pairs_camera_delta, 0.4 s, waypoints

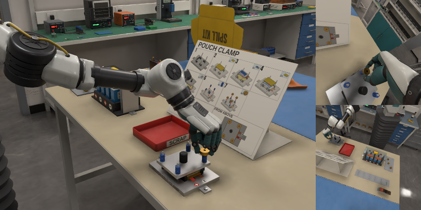R 124 118 830, 1 92 40, 91 15 -38, 10, tips 13 29 125, 18 63 126, 6 44 70, -10 41 62, -22 41 57. Base. Camera 514, -1 -92 -40

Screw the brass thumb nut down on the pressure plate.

position x=+0 y=-1 z=+0 grip=+7 thumb thumb_x=+1 thumb_y=-5 thumb_z=+0 index index_x=-1 index_y=+5 index_z=+0 middle middle_x=+0 middle_y=+0 middle_z=+0 ring ring_x=+0 ring_y=+0 ring_z=+0 little little_x=+0 little_y=+0 little_z=+0 | base forward=+0 left=+0 turn_left=+0.0
